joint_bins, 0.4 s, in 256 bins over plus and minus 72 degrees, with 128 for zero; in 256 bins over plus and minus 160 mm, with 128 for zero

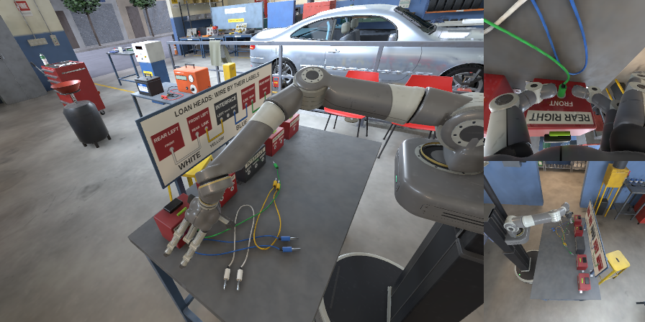R joints 3 79 63 81 -115 68 -26, 693 371 57, 37 6 -93, -2 100 5, 25, tips 0 -25 158, 30 119 162, 0 23 160, -30 120 161. Torso joints 866. Base. Camera 286 685 679, 44 -69 -58, -87 -49 -8

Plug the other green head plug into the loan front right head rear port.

148 118 135 156 127 123 132 42 128 128 128 128 129 126 128 128 128 128 129 127 128 128 128 128
